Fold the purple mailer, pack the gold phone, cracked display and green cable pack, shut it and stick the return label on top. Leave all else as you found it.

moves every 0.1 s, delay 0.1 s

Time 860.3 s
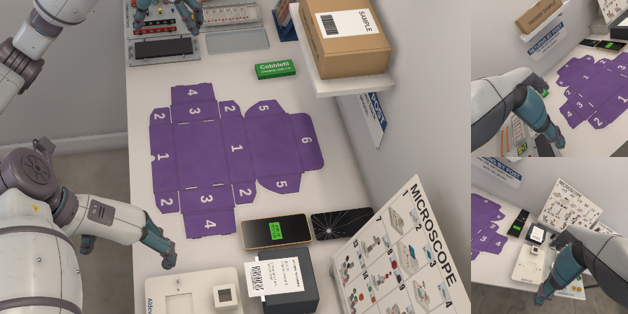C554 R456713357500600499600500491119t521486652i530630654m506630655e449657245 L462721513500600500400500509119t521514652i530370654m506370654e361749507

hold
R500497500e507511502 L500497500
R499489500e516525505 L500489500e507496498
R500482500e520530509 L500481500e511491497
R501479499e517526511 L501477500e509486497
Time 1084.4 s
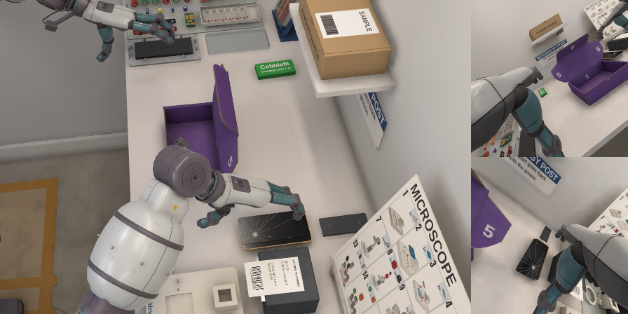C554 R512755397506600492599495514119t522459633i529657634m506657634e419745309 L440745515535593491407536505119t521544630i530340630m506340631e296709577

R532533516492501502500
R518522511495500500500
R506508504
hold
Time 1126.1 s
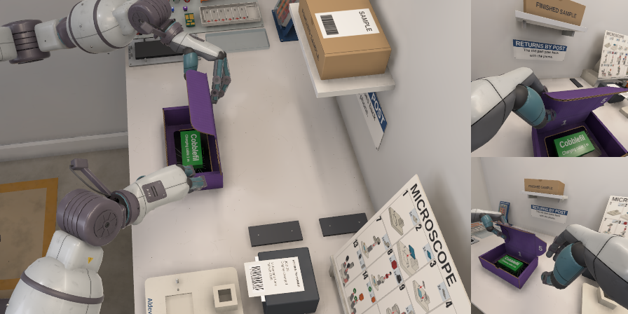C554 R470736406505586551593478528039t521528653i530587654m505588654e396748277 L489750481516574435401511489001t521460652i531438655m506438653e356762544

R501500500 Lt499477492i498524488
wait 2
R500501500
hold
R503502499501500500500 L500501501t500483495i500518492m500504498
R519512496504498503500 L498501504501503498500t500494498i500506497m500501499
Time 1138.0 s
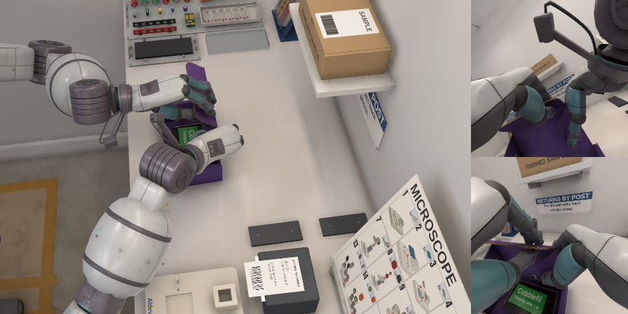C554 R491749449490574566597492523022t520526654i530570655m505568655e413763320 L488732452570569516433572484000t521453652i529436654m506434653e375765526

Rt504533491i500483492m501492495 Lt500501500i500499500m500499500
Rt503530490i499480491m501490494 L501504501500500500500
Rt501520493i499480491m500489495 Lt500500499i500499499m500499499
Ri499480492 Lt500501500m500499500
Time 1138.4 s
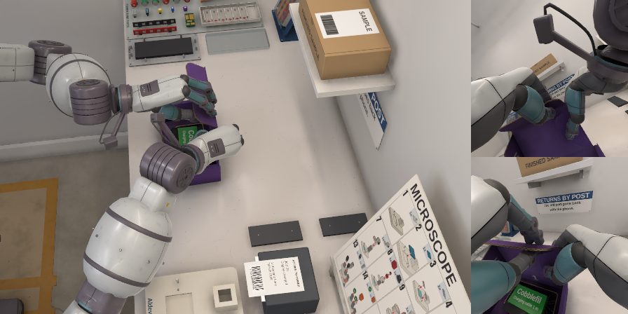C554 R491749449490574566597493523002t522544650i529566653m506565652e413763320 L488732452571569516433572485002t521455653i529433654m506433654e375765526

Lt500505500i500495500m500494500
Rt500520493 Lt500510500i500487500m500488501
Rt498523492 Lt500515500i501484501m500487501
Lt500513501i501486501m500487501
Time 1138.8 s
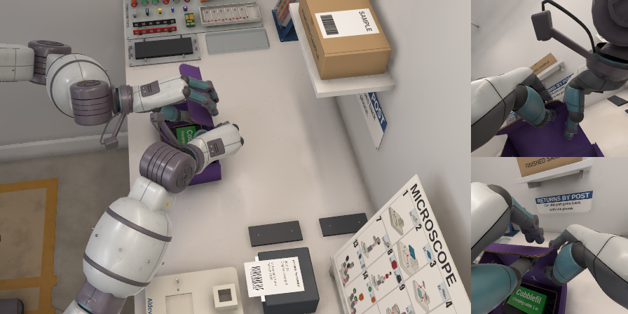C554 R491749449490574566597493523001t524540652i537562653m505562652e413763320 L488733453570569516433572484016t521461652i529426654m506424654e375765526

Lt500507501
Lt500501500
Lt500499500
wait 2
Ri492483491
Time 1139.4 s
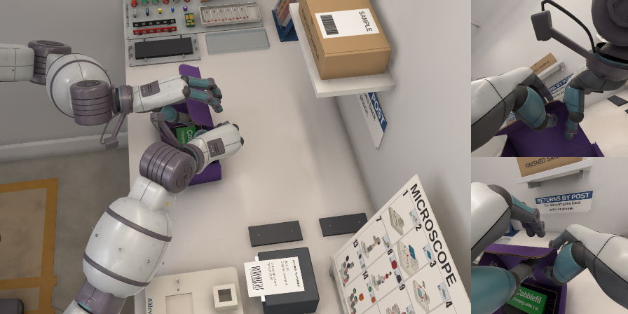C554 R491749449490574566597493523001t524540652i537562653m505562652e413763320 L488733453570569516433572484035t521470653i530415655m506414655e375765526

L494496499500500502500
L485489498500501504500e503492504
Rt501520493i502486493m502493496 L478484497499502505500e504489505
Rt502523492i503484493m502492496 L476483497499502506500e506489504
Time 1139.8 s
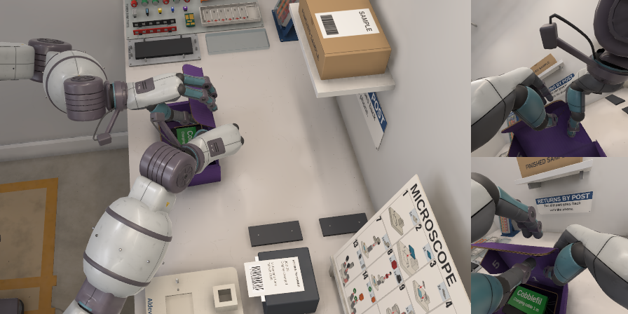C554 R491749449490574566597493523001t520541651i525563653m505562652e413762320 L484730452568572515430570485035t521470653i530415655m506414655e375764527

Rt501517495i503488495m501494497 L474481500499501507500e507489504
Rt500513496i502489496m500495498 L473478507499501508500e506485507
Rt501516495i503487495 L484477511497500512500e513479503
Rt500514496i501488495 L506479512496500520500
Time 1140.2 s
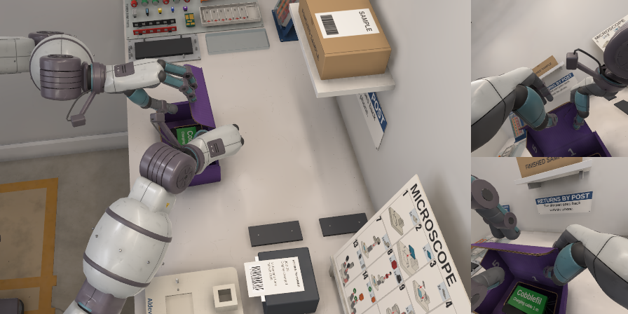C554 R491749449490574566597493523002t521541652i528563653m506563653e413763320 L472721453561579512423562485035t521470653i530415655m506414655e377758529

L524483511495500526500
Rt499517495i499487494m501494497 L531487510495500528500
Rt500521493i500485493m501493497 L532491508495500528500
Rt500523492i500483492m501492496 L531497506495500528500e533464478
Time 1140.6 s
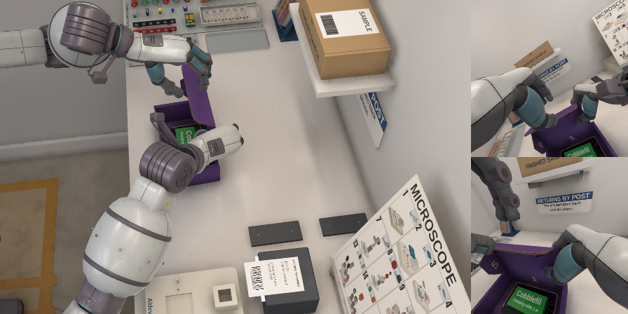C554 R491749449490574566597493523002t522540652i529563653m506562653e413763320 L480716458528596505406528481035t521470653i530415655m506414655e390746524

Ri499483491m500493496 L531506503495500528500e527460485
Rt499527491i496480491m500490496 L531516500495500527500e521459490
Rt498528490 L524516499496500520500e514468493
L512509500498500509500e506485497
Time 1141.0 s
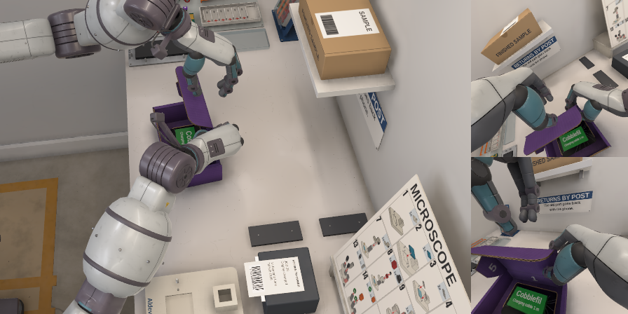C554 R491749449490574566597493523001t521540652i533561653m506562654e413763320 L491720458487599497403486481035t521470653i530415655m506414655e403730516

Rt501527490m501488494
R500502499
hold
R500502497500498499500t501514496i501491496m502494497
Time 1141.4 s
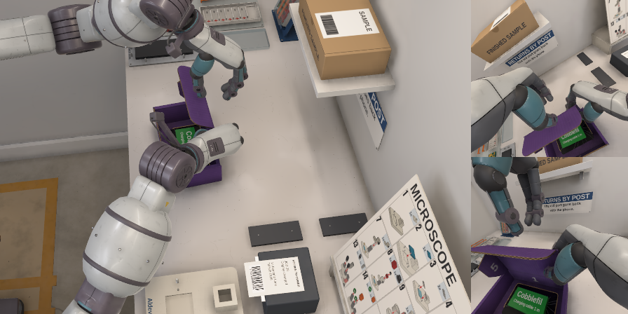C554 R491748449490574566597492523001t519540652i527561653m503562654e413762320 L492720458483598496403482481035t521470653i530415655m506414655e404726515

R500502494500496497500t501500500i501500500m501500500
R499501491500495495500t500499500i500501500m501501500
R498501490501494494500m500502500
R499500491501493494500t499500499i499500499
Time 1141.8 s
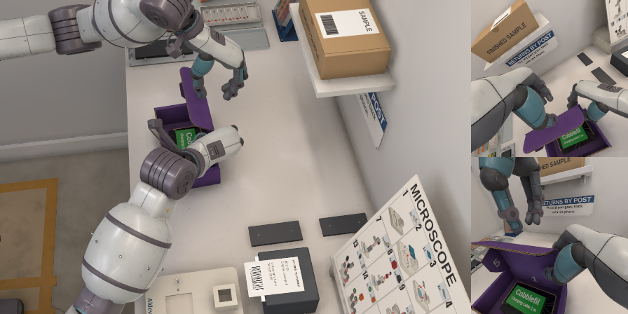C554 R491748447490574566595487528005t520538653i528564654m504562654e412762317 L492721458483598496403483481035t521470653i530415655m506414655e404726515

R502499491501493494500t499500499i500500499m500502500
R503498492501493494500t499496499i500504499m500505500
R503498492501493494500t500493500i501515500m501512500
R506497490501494495500t501490501i501518500m501517501
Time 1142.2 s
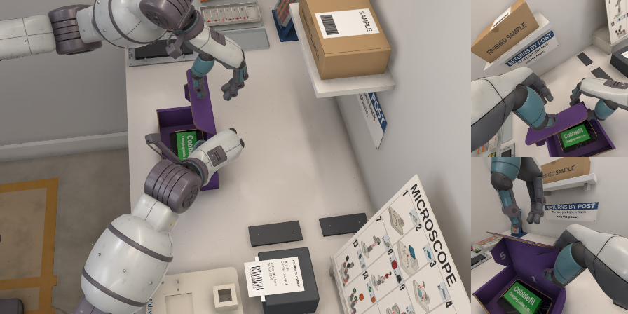C554 R491748444490574566590478538012t520534652i527568654m504566654e411762313 L493721458483598496403483481035t521470653i530415655m506414655e404726515

R511497487501495496500t501487501i502522499m501518501
R512498480499498498500t501485500i502514500m501515500
R511498469495503501500t501484500i501509501m501513500e501486481
R506501462494506505500t501490500i501507501m500512500
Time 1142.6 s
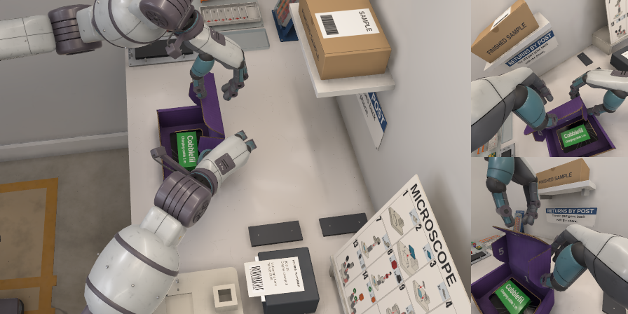C554 R496747436490576565587475542049t521519653i529591653m506587654e410760309 L493721458483598496403483481035t521470653i530415655m506414655e404726515

R499506461496508507500t500493500i500508501m500511500
R490516466501509509500t500494500i500510500m500511500
R481525474508509512500t500492500i500511500m500511500
R475532480512509514500t500490500i500511500m500511500
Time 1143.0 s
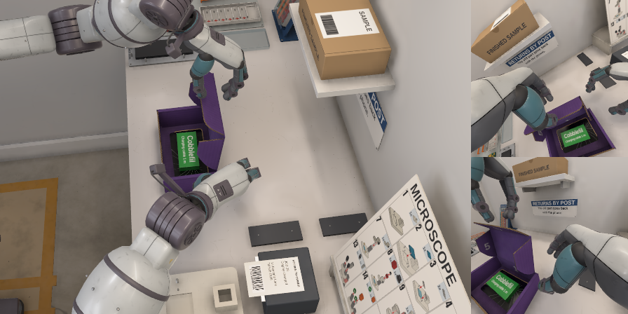C554 R494751421490576565594486532071t521509653i530601655m506601654e406758298 L492721458483599496403483481035t521470653i530415655m506414655e404726515

R472532482513509515500t500489500i500511500m500511500
R478524486510507512500t500489500i500511500m500511500
R489512494t500490500i500511500m500511500
Rt500489499i500511500m500512500
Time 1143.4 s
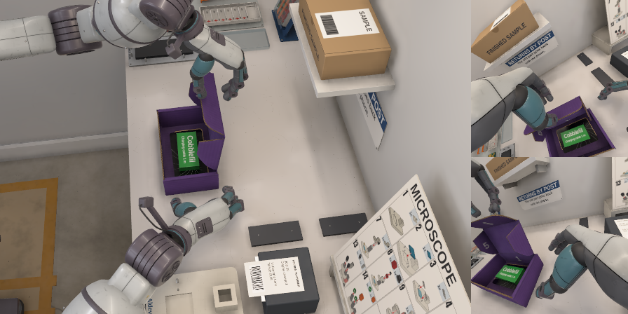C554 R484762415485562577598500519099t521495653i530615655m506614655e391768289 L492721458483598496403483481035t521470653i530415655m506414655e404726515

Rt500489497i500509500m500512500
R500500500t500488495i500508499m500511499
Rt500489494i500510496m500511497
Rt500489494i500512495m500511496
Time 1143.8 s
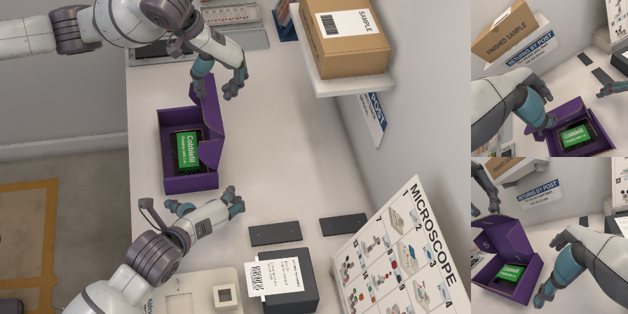C554 R484762415485562577598500519119t521481650i530627654m505629654e390769289 L493721458483598496403483481035t521470653i530415655m506414655e404726515

Rt499489493i500513493m500511494
Rt499488493i500512493m500511493
Rt500489491i500511492m500511492
Ri500509493m500509493
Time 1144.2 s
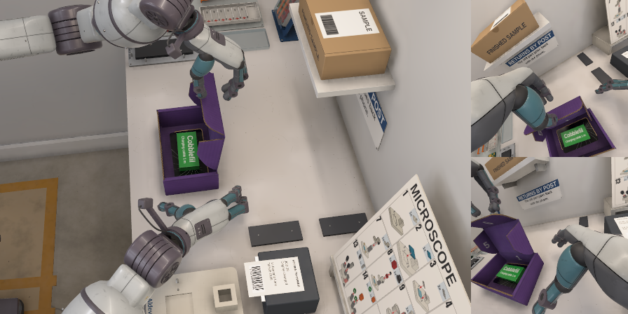C554 R484762415485562577598500519119t521468641i530642646m505642647e390769288 L493721458483598496403483481035t521470653i530415655m506414655e404726515

hold
Rt501500500
Rt500500501
Rt500502503
Rt500503503
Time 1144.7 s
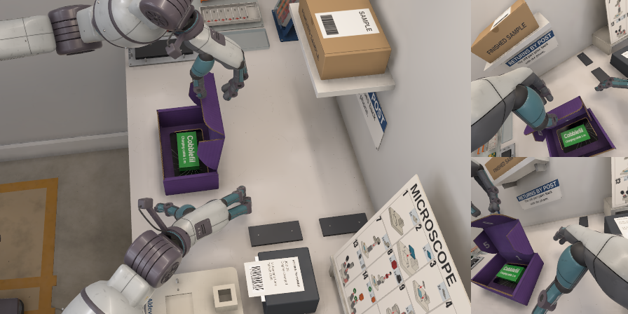C554 R484762415485562577598500519119t522463637i530649641m505650641e390769288 L493721458483598496403483481035t521470653i530415655m506414655e404726515

hold
hold
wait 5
R493513512503501501500
R486525524505503501500
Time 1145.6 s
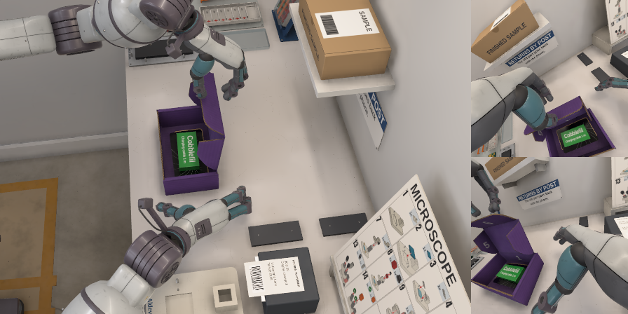C554 R484762415485562577598500519119t522466640i530649640m505650641e390769288 L493721458483598496403483481035t521470653i530415655m506414655e404726515

R485527529505503501500e488523515
R488519529504502500500
R492511527
R494507525
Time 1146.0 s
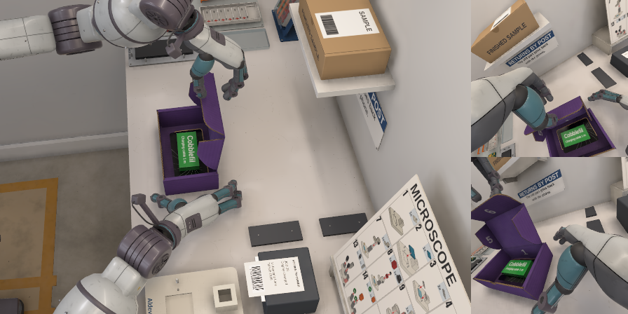C554 R478772427487556582599500516119t522466640i530649640m505650641e386777294 L493721458483598496403483481035t521470653i530415655m506414655e404726515

R496502523500501500500
R497503521
R498501514
hold
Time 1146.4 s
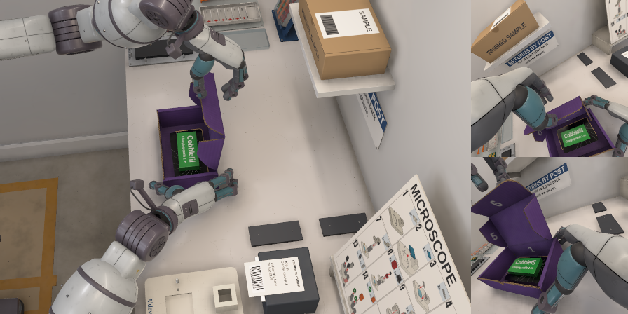C554 R476773437488556582599500515119t522465640i530649640m505650641e387782302 L493721458483598496403483481035t521470653i530415655m506414655e404726515

hold
Rt500501500
Rt500499499i500498501m500499501
Ri500495504m500495504
Ri500491507m500492507
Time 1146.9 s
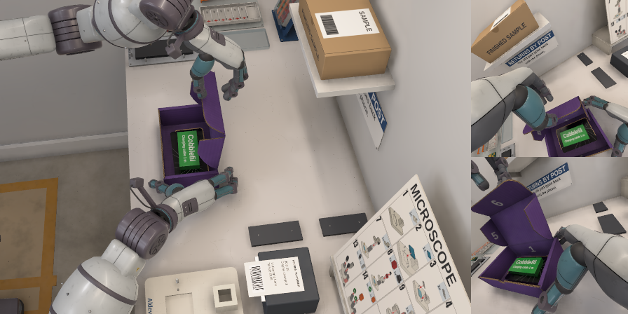C554 R476773437488556582599500515119t521465639i530649641m505650641e387782303 L493721458483598496403483481035t521470653i530415655m506414655e404726515

Rt500499500i500489508m500489508
Ri500488508m500489508
Ri500491506m500488507
Ri500499500m500493503
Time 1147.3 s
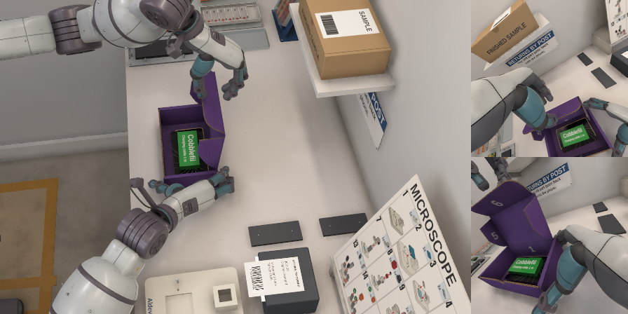C554 R476773437488556582599500515119t521464639i530639649m505639650e388782303 L493721458483598496403483481035t521470653i530415655m506414655e404726515

Rt500506503i500496500m500500498
Rt500512506i500493501m500501497
Rt500519508i500487504m500496500
Rt501516507
